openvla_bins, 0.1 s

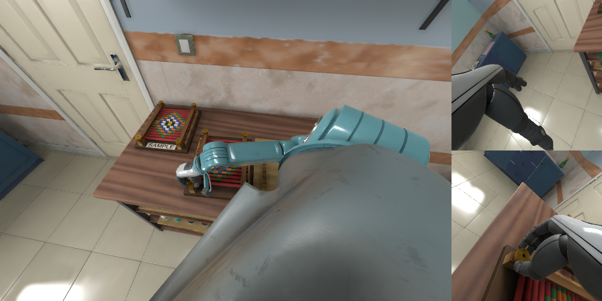R -130 126 590, 0 63 78, -95 -23 19, 20, tips 14 29 124, 24 65 125, 6 64 125. L -458 305 154, 0 62 78, 78 49 -39, 96, tips 15 12 123, 21 -106 124, 4 -106 125. Base. Head -52 51. Camera 1416, 0 -62 -78

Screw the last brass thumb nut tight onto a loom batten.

128 128 128 129 153 160 14 128 131 127 128 128 128 128 128 128 128 128 128 128 128 128 255 128 128 128 128 128 128 128 128 128 128 128 128 128 128
